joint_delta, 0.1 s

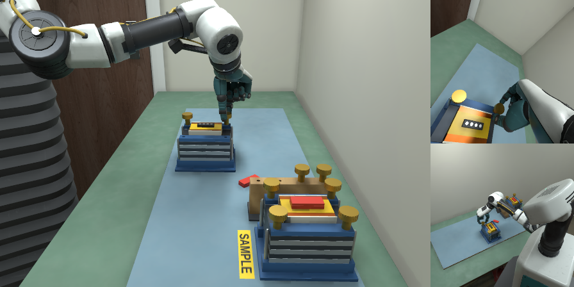R joints 20 38 80 64 -78 -51, 493 -408 122, 0 0 -100, 71 70 0, 14, tips 16 27 125, 15 66 126, 7 45 69, -10 42 62, -22 41 56. Torso joints 449. Base. Camera 97 -1089 398, 43 80 -41, 88 -48 -1

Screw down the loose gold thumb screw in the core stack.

R500500500499500500502t491499500i508501500m500500499r500500500l500500500 B500500500
